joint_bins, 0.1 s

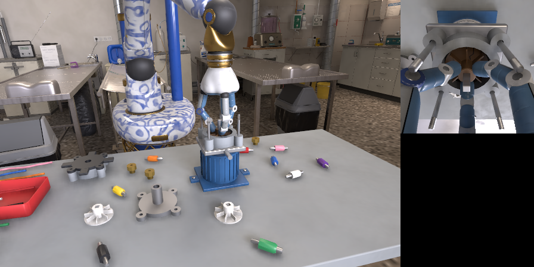R joints 1 31 30 94 -17 60 -24, 513 173 943, 0 0 -100, 52 86 0, 16, tips 0 -17 146, 14 8 146, -14 8 146. Torso joints 494. Base. Camera 1085 -8 1160, -91 21 -36, 23 97 -3

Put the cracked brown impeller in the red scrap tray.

129 125 129 124 130 135 126 3 128 128 128 128 128 128 128 128 128 128 128 128 128
